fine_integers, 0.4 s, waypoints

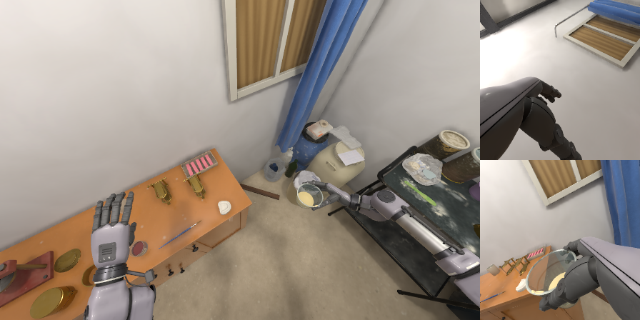R 395 -345 193, -3 88 -47, 100 4 1, 88, tips 20 5 127, 27 111 121, 5 104 126, -15 95 122, -38 93 107. L 406 292 365, 86 16 -48, -51 20 -84, 96, tips 15 12 123, 26 -105 124, 5 -106 125, -16 -106 122, -40 -102 103. Base. Head -10 58. Camera 228 -11 852, 52 -9 -85, -17 -99 0
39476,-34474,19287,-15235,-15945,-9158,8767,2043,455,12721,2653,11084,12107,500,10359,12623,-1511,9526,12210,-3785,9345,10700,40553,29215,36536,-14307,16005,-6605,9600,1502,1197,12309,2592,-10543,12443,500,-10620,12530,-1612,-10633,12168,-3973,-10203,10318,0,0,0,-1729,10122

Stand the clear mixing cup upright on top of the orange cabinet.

39480,-34694,19388,-15262,-15952,-9166,7298,2083,2090,12805,2565,10608,12286,500,9790,12641,-1428,9007,12262,-3752,9356,10698,40527,29092,36478,-14325,16001,-6601,9600,1500,1194,12310,2592,-10540,12445,500,-10616,12531,-1612,-10633,12168,-3972,-10201,10319,-4084,11503,1624,-1713,10126
